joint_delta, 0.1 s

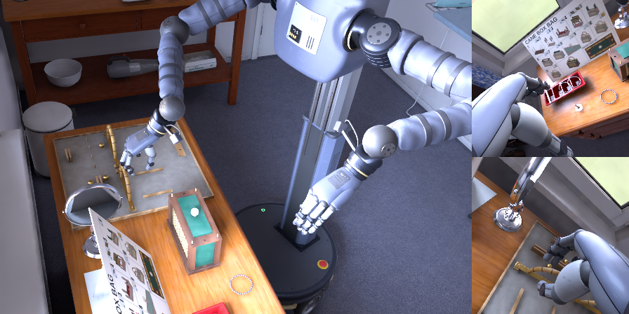R joints 58 26 -86 81 24 -70 87, 610 -127 161, 0 0 -100, 95 -30 0, 33, tips 15 22 124, 24 70 125, 6 70 125, -10 40 66, -22 40 59. L joints 47 94 -57 117 76 -44 20, 461 420 363, 0 0 -100, -99 17 0, 96, tips 15 12 123, 21 -106 124, 4 -106 125, -13 -107 122, -28 -104 102. Torso joints 900. Base. Camera 1156 828 1202, -53 -53 -67, -76 64 9

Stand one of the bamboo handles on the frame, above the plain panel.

R495547501489510554475500t500500500i500500500m500500500r500500500l500500500 L501500501500502498499500 T498 B500500500
